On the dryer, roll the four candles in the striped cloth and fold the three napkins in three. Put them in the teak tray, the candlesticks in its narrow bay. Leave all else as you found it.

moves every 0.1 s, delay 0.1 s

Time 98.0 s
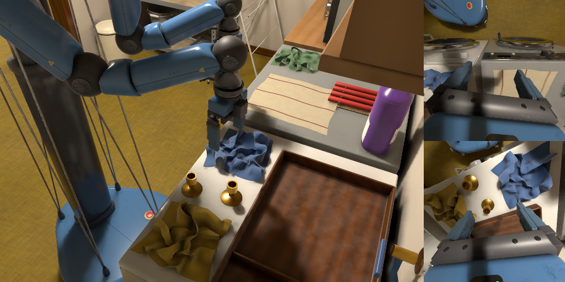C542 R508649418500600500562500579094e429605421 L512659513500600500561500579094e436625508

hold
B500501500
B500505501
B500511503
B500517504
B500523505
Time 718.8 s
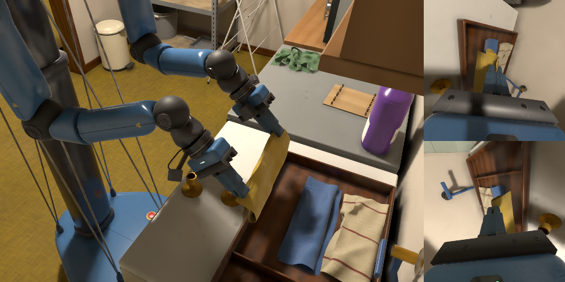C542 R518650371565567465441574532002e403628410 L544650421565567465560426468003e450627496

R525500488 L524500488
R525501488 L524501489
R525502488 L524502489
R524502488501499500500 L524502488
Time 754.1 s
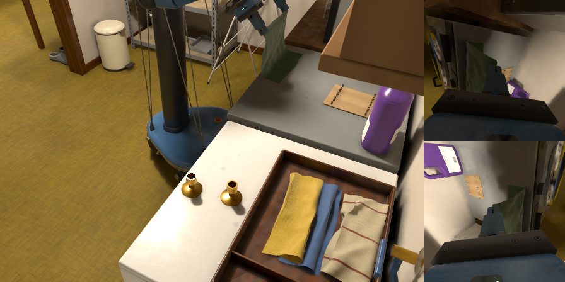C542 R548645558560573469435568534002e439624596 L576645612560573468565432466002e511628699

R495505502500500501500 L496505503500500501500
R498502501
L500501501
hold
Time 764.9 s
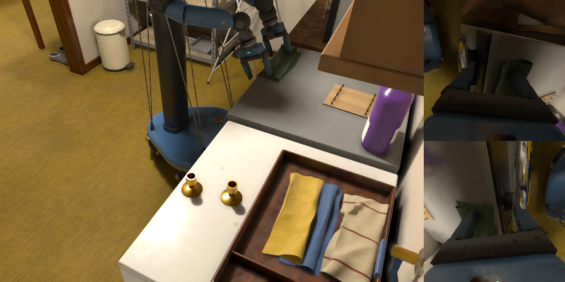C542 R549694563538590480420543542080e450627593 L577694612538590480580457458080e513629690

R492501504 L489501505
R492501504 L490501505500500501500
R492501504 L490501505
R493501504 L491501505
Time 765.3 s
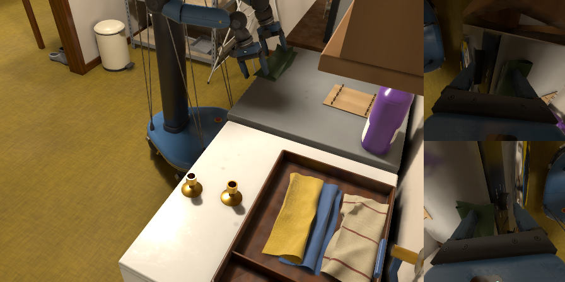C542 R546694565538590480420543542080e447627593 L573694613538590480580457458080e512628694

R493501504 L492501504
R495501503 L494501503
R497501502 L496501503
hold
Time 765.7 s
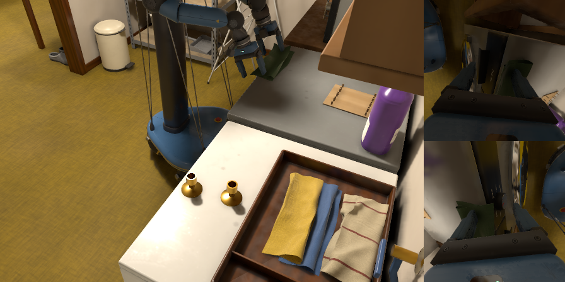C542 R543694566538590480420543542080e444626593 L570694615538590480580457458080e511628696

hold
L499501500
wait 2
L498501501
L496501502
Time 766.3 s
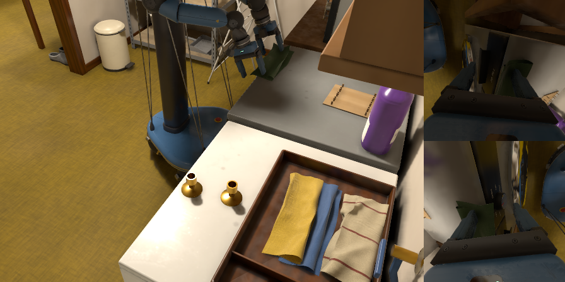C542 R543694566538590480420543542080e444626593 L569694615538590480580457458080e510628697

hold
L498501501
hold
hold
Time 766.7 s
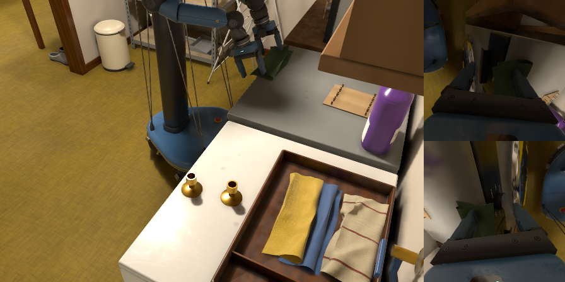C542 R543694566538590480420543542080e444626593 L568694616538590480580457458080e510628698

hold
R498496500500500499500 L500496500499500499500
R498491500499500498500 L500490500499500498500
R498487501498500497500 L500487500499500498500
R499487501498500497500 L500488501499500498500
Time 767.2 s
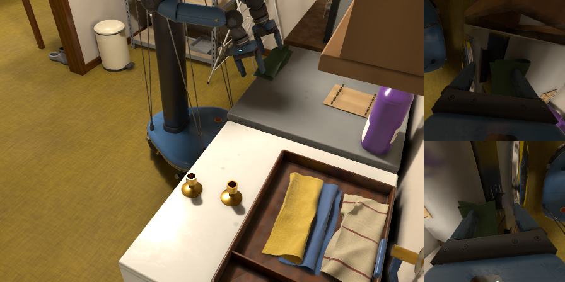C542 R543692566539590480420544541080e442625594 L568692616539590479579455458080e510628699

L500493500499500498500
R500498500
hold
hold
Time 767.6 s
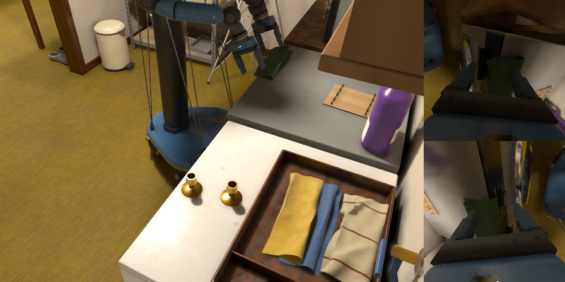C542 R542689567542588478422547540080e440625594 L568689616542588478578453459080e509627700

R499500500499500498492 L500499500499500498492
R498500501498500495500 L500499500497500495500
R497500502496500493500 L499500500496500493500
R497500501495500491492 L499501501495500491500
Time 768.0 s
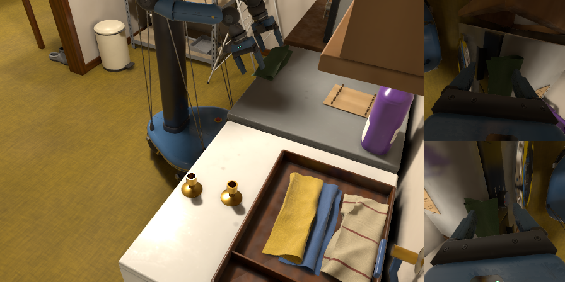C542 R542689567545586477423550540074e438624594 L568688616545586476576449460080e509627702

R498500500495500489500 L500501500495500490500
R499501500495500489492 L501501500495500489492
R502502500495500491500 L502501499495500490500
R503503498495500492492 L504502498495500492492
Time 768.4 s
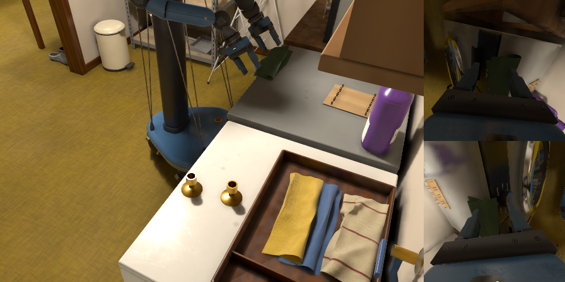C542 R541689567557577471432564536058e432621593 L568689616557577471568436464063e509626707

R505503497496500493500 L506504498496500494500
R507504497498500495500 L506504497497500495495
R506503498499500496500 L505503497498500496500
R504502498499500498500 L504502498
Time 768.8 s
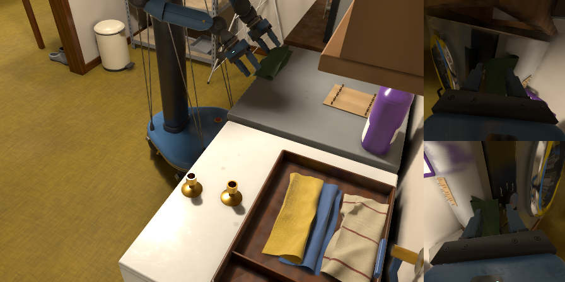C542 R543690566564569466439573532050e431621592 L570690615564569466561427468050e510626708

R502501499499500499500 L502501499500500499500
hold
hold
hold
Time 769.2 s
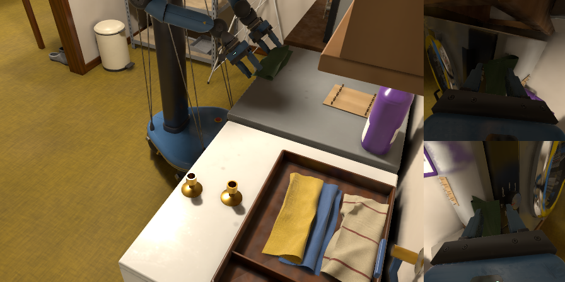C542 R545691565566567466441574531050e432622591 L571691614566567466559426469050e510626707

R501500499 L501500500500500500514
R503500498 L502501499
R505500497 L503502498
R507499497 L504501498
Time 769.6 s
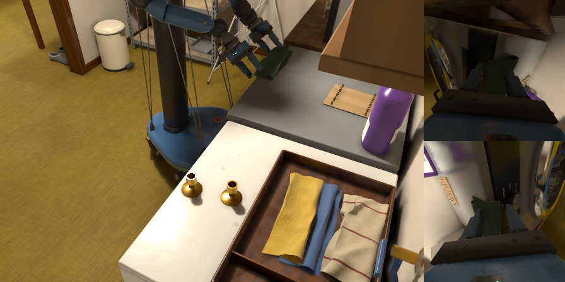C542 R545691565566567466441574531050e432622592 L572691614566567466559426469054e510626706

R507499496 L506500497
R507499496499500499500 L508500496499500499500
R506499497 L508499496
R504498499500500499500 L505498497500500499500
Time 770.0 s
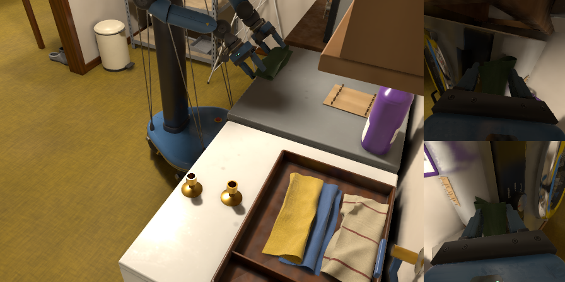C542 R548691563566566465441575530050e435623592 L575692613566566465559425469064e510627704

R501497499500500499500 L502496499500500499500
R500496500499500499500 L500494500499500499500
R499495501499500499500 L500492500499500499500
R499495501 L499491500
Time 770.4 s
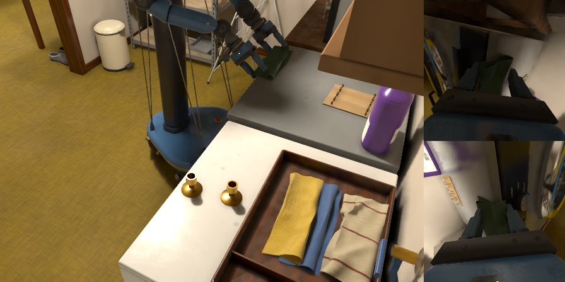C542 R549689563567565465442576530050e435623592 L576690612567565465558424470064e510627704

R499496500500500499500 L499493500500500499500
R499497500 L500496501
R500498500 L500498501
hold
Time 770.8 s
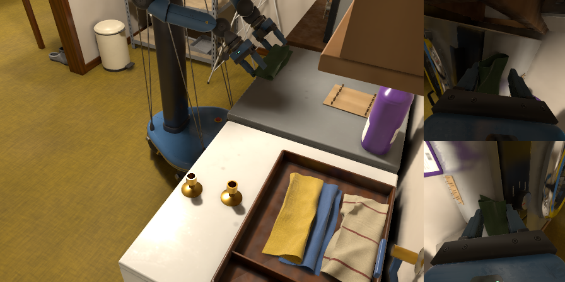C542 R549688563568564465443577530050e434623592 L576687612568564464557423470064e509626705

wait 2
R499500500500500500493 L499500500500500500493
L498501501
R498501501 L497502502
R497501502500500500493 L496502502500500500493
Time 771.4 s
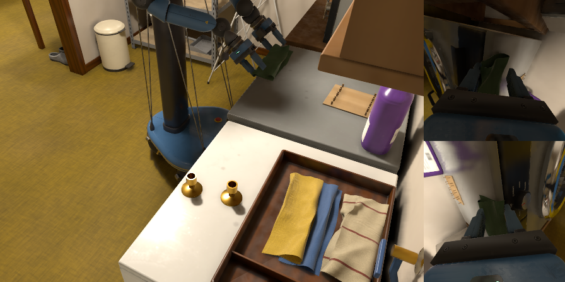C542 R548688563568564465443577530043e434622592 L575687613568564465557423470058e509626705

L496502502
R498500501500500500493 L496501502500500500493
R498500501 L497501501
R499500501500500500493 L498501500500500500493
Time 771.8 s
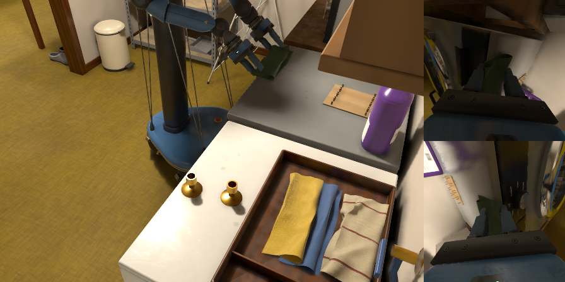C542 R547688564568564465443577530029e433622592 L573688613568564465557423470044e510626707

hold
R500500500500500500493 L500499500500500500493
hold
R500500500500500500494 L500500500500500500493
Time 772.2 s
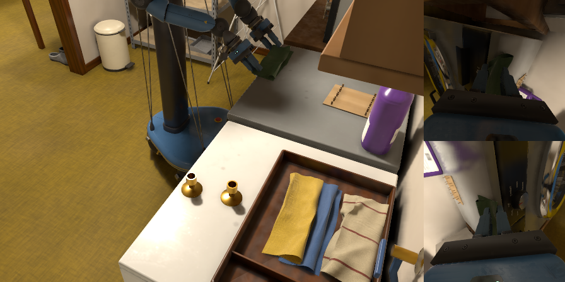C542 R547688564568564465443577530015e433622592 L573688613568564465557423470030e510626707

hold
R500500500500500500497 L500500500500500500493
hold
R499500500500500500497 L500500500500500500494
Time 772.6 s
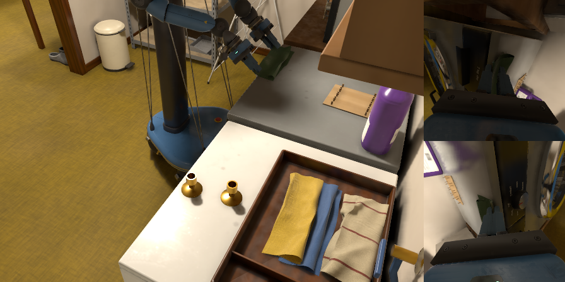C542 R547688564568564465443577530003e433622592 L573688613568564465557423470016e510626707

hold
L500499500500500500497
R500501500500500500504
L500500500500500500497
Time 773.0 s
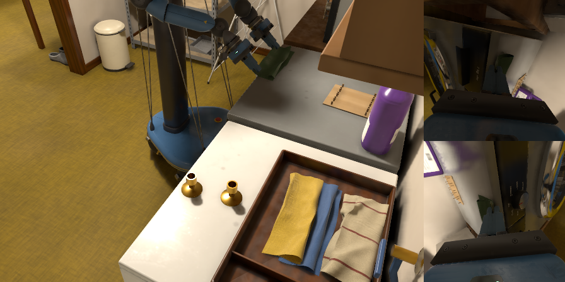C542 R547688564568564465443577530003e433622592 L573688613568564465557423470004e510626707

hold
R500500500
hold
hold
R501496499 L501497500500500501504
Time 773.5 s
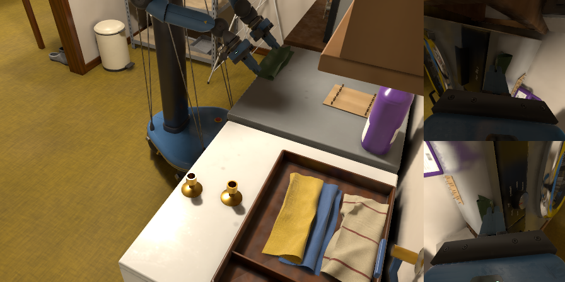C542 R547688564568564464443577529003e433622592 L573688613568564464556423470003e510626707

R502491499 L502492499
R504486498 L504486498
R506482497 L505482498
R508479497 L507480497
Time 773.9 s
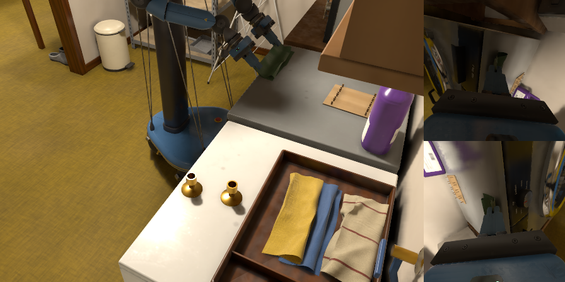C542 R548684563568564465443577530003e432622592 L574684613568564464557424470003e509626707

R509478496 L509479496
R510479496 L510479496
R511480495 L511480495
R513480495 L513480495
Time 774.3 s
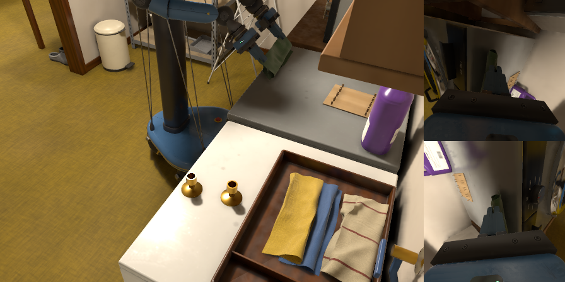C542 R552675562568564465443577530003e434622593 L578674611568565464557424470003e508626706

R513481495 L513481495
R513482495 L513483495
R514484495 L514484495
R515484495500500501500 L515484495
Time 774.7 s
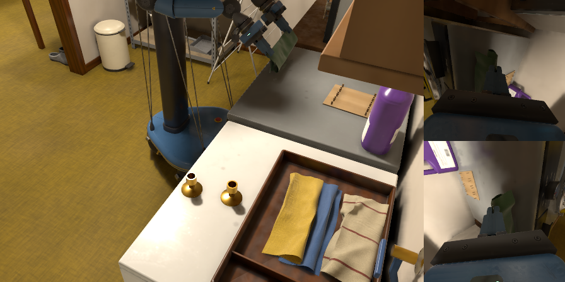C542 R558667559568564465443577530003e439624593 L584667609568565464557424470003e508627702

R515485494 L515485495
R516486494 L516485494
R517486494 L516486494501500501500
R517486494501500501500 L517486494
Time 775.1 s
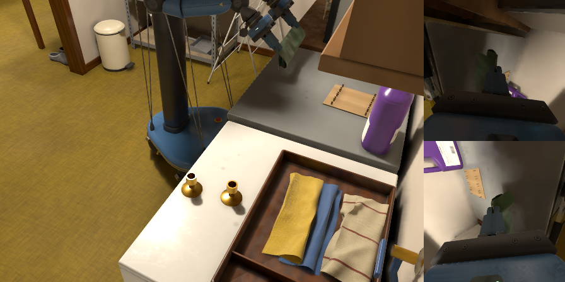C542 R565660557568565465442576530003e446626593 L591660606567565464557424470003e510628697

R518486493 L518487493
R519487493 L519488494
R519488494 L519488493
R519489493500500501500 L519488493500500501500
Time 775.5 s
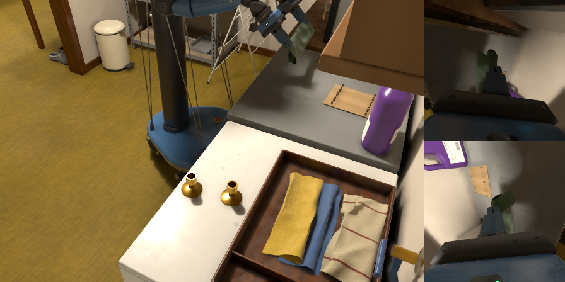C542 R572655554567566465442575530003e455628591 L598655604567565465558424469003e513629689

R519490493 L520489494
R519491494 L519491494
R517493495501500500500 L516493494501499500500
R512495496 L512495495
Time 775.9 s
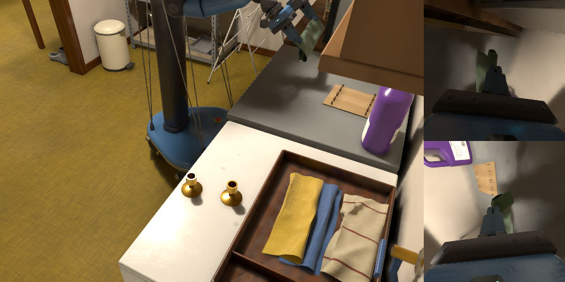C542 R582650551566566465441575530003e465629589 L607650601566566465559425469003e519629682

R507496497 L508497498500500501500
R503498499 L503498499
R501499500 L500499500
hold
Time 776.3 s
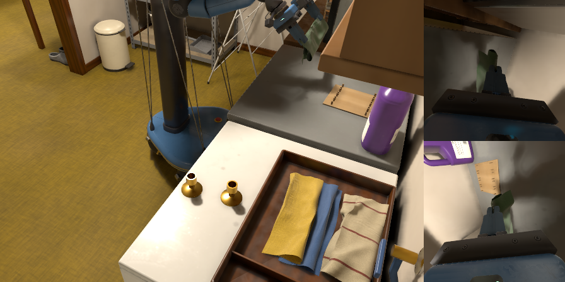C542 R584649550566567466441574531003e470629588 L610649599566567466560426469003e522629679

hold
hold
hold
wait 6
B500497500
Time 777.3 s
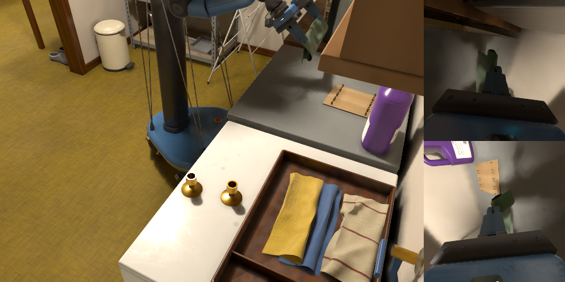C542 R584649550566567466441575531003e470629588 L610649599566567466560426469003e521629679

B500492500
B501487500
B501483500
B501478500
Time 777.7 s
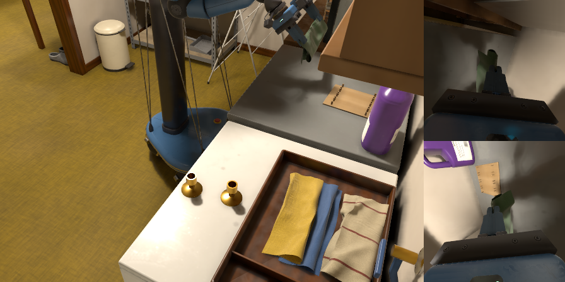C542 R583649547566567466441575531003e469629585 L609649596566567465560426469003e520629676

B502474500
B502469500
B502465500
B502461500
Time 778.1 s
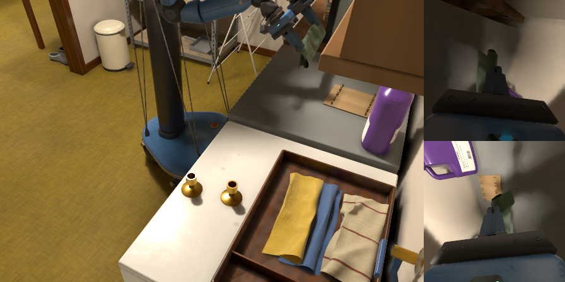C542 R578649535566567466441575531003e464629575 L604649585566567465560426469003e516629666

B503458500
B503455500
B503451500
B503448500
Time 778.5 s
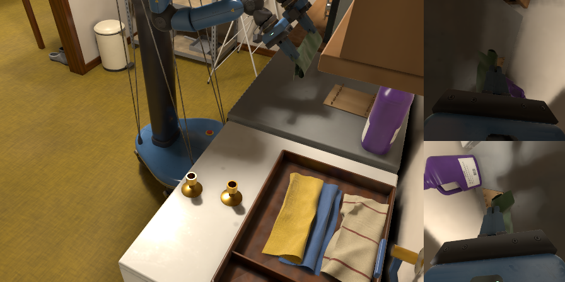C542 R570649518566567466441575531003e457629558 L596649567566567466560426469003e508629649

B503445500
B503443500
B503441500
B503439500
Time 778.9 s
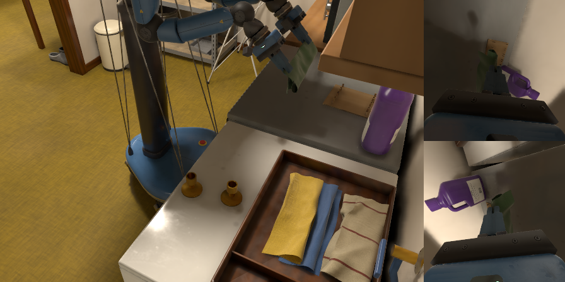C542 R560649495566567466441575531003e447629536 L586649545566567466560426469003e499629627

B504437500
B504437500
B504436501
B504436501
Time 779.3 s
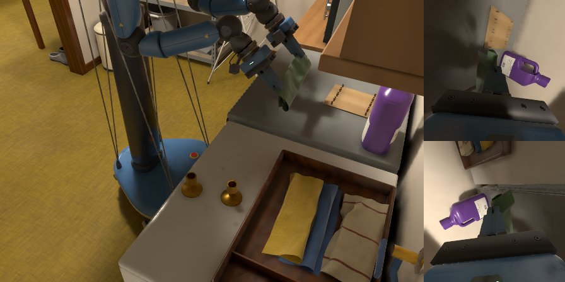C542 R549649470566567466441575531003e436629511 L575649519566567466560426469003e488629602

B504436500
B503437499
B503437500
B504438500
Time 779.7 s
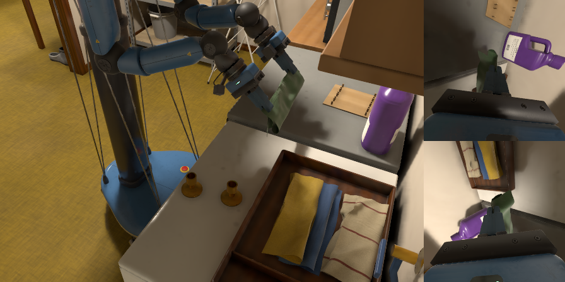C542 R538649444566567466441575531003e425629485 L563649493566567466560426469003e476629576

B504440500
B503442500
B503444501
B503446500
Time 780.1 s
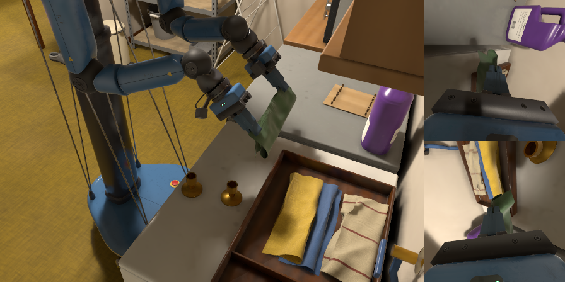C542 R527649420566567466441574531003e414629461 L553649469566567466560426469003e465629552

B503449500
B503452500
B503456500
B502459500
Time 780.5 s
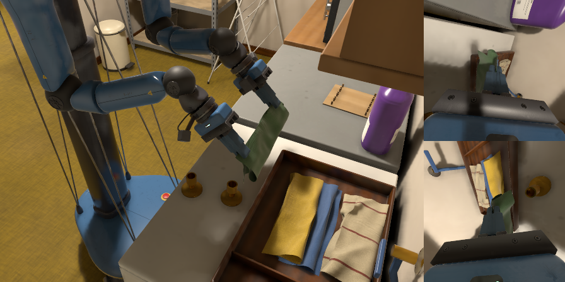C542 R518649399566567466441575531003e405629440 L544649449566567466560426469003e456629531

B502463500
B502467500
B502472500
B501476500
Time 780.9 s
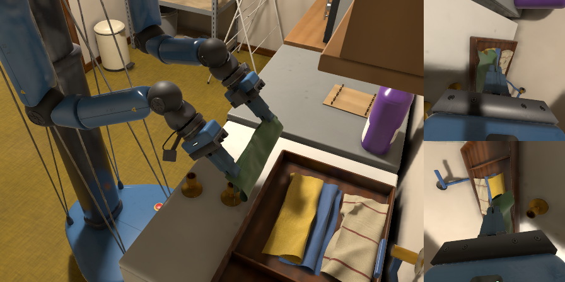C542 R512649385566567466441575531003e398629425 L537649434566567466560426469003e449629516

B501481500
B501485500
B501490500
B500495500
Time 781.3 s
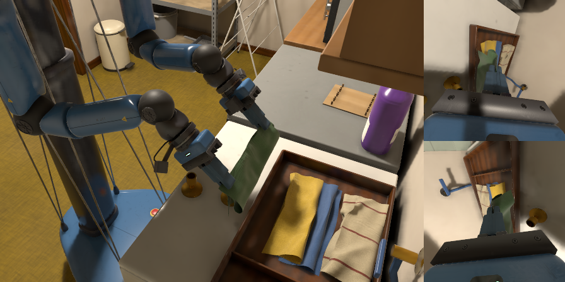C542 R509649378566567466441575531003e394629416 L534649427566567466560426469003e446629507

hold
hold
hold
hold
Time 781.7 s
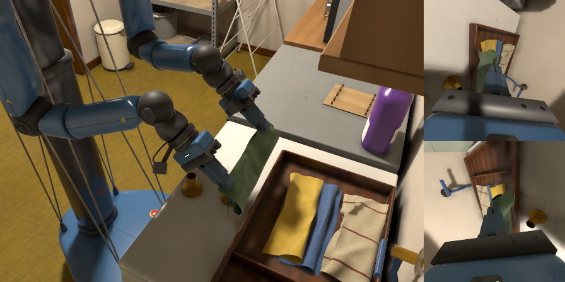C542 R508649377566567466441575531003e394629415 L534649427566567466560426469003e445629506

hold
hold
R505500497 L505500497
R511499495 L511500495
